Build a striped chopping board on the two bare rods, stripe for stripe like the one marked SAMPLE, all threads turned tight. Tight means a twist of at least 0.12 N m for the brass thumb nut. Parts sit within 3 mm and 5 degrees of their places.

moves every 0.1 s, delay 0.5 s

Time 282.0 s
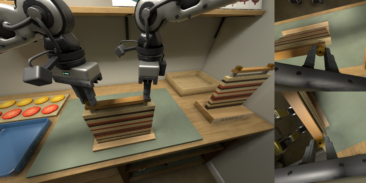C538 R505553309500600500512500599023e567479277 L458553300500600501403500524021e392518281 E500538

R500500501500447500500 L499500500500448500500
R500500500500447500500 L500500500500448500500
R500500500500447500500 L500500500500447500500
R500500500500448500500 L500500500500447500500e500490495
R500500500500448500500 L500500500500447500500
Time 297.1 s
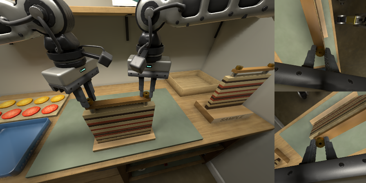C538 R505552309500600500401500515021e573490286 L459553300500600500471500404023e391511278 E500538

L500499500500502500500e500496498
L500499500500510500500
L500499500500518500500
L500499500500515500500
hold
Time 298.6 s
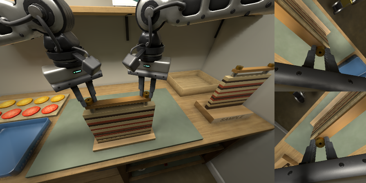C538 R505552309500600500405500532022e573489285 L459553300500600500426500433022e392513279 E500538

L500500499500501500500
R500496500 L499497500
R500490499 L500490500
R502483499 L499482500
R505477500 L496477499
R513477499 L486478498e493489488
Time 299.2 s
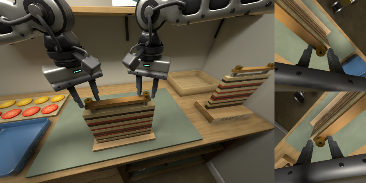C538 R505552309500600500405500533038e572489285 L459552300500600500425500434038e392513279 E500538

R526482498 L473482498e483489477
R538487497 L462487497e477499472
R544492496e536503481 L456492497e475509472
R545495497 L456496497
R542497497 L458497497
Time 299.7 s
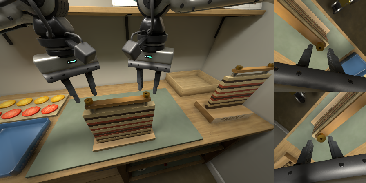C538 R506545309500600500406500533038e573487283 L458545300500600500425500434038e392510278 E500538

R535499497500500499504 L465499497500500500504
R524500498 L475500498
R514500499 L486500499500500501500
L495500500
hold
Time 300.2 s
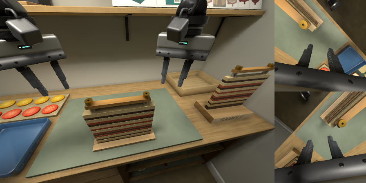C538 R526539307499600500406499533038e590488274 L438539298500600500425500434038e380512264 E500538

L500500500
hold
hold
hold
hold
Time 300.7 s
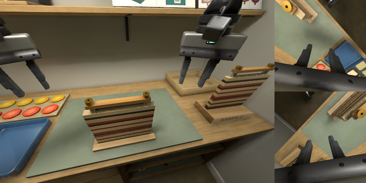C538 R538538306500600500406500533042e599491269 L426539297500600500425500434042e375516257 E500538

hold
R500501500 L500501500
hold
hold
hold
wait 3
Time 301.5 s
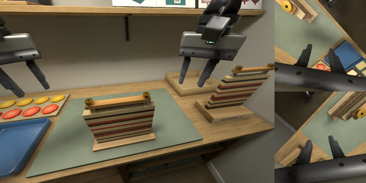C538 R538538306500600500406500533042e599491269 L426539297500600500425500434042e375516257 E500538

hold
hold
hold
hold
hold
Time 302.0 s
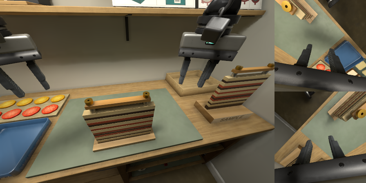C538 R538539306500600500406500533042e599491269 L426539297500600500425500434042e375516257 E500538

hold
hold
hold
hold
hold
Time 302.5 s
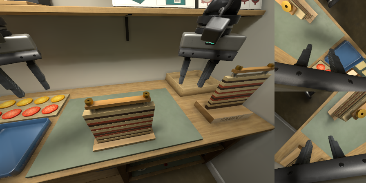C538 R538539306500600500406500533042e599491269 L426539297500600500425500434042e375516257 E500538

done
